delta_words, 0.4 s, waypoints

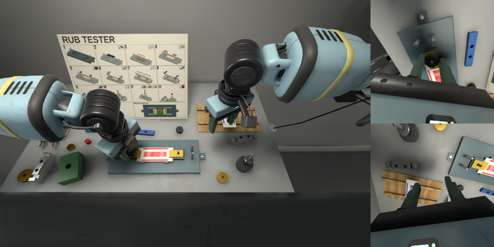R 110 392 262, 0 100 0, -89 0 -45, 57. L -178 467 207, 0 100 0, 46 0 89, 34. Base. Head 0 56. Camera 515, 0 83 56, 100 0 0

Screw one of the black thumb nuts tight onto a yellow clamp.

R right 0 L up 1 ccw 52 B500500500 E500500
